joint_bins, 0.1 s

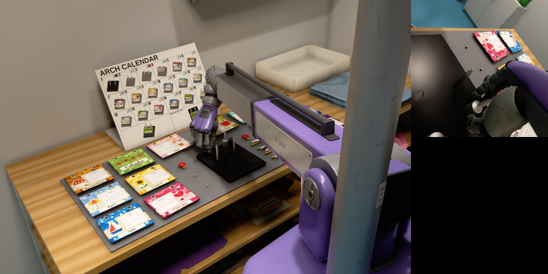R joints 21 83 278 27 -108 -131, 697 -175 49, 1 0 -100, -38 92 0, 22, tips 15 29 122, 24 66 123, 6 66 123, -8 31 78, -18 32 70. Torso joints 687. Base. Camera -244 536 785, 69 -51 -51, -63 -78 -6

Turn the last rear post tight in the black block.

128 128 128 128 128 128 48 128 131 129 128 127 129 128 125 128 128 128 128 128 128 128 128 128 128 128
